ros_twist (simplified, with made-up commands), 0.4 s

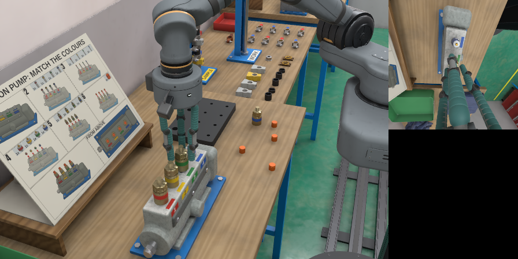R 483 246 942, 0 0 -100, -67 -74 0, 37. Base. Camera 182 950 1512, 30 -78 -56, -94 -34 -3

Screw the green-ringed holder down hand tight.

twist: {linear: {x: -0.001, y: -0.001, z: -0.001}, angular: {x: 0.00, y: -0.01, z: 2.07}}
gripper: {position: 0.037}
cmd_vel: {linear: {x: 0.000, y: 0.000}, angular: {z: 0.000}}
